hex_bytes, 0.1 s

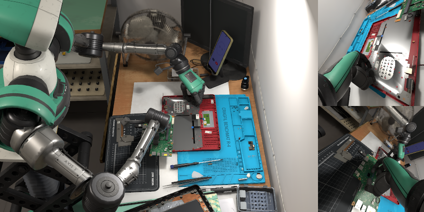R -76 1184 1112, 0 100 0, 0 0 100, 11, tips 19 28 107, 18 64 108, 6 45 63, -10 43 56, -22 41 51. L 57 1239 1340, 1 100 0, -69 1 73, 1, tips 17 -36 106, 18 -59 108, 7 -44 75, -10 -40 66, -21 -39 60. Base. Camera 1246, -4 68 73, 100 6 0

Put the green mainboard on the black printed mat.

85379E7FF8138137E8FFF800800800800800800800800800800800800800800800800800800800800800F9F800800800800800800800800800800800800800800800800800800
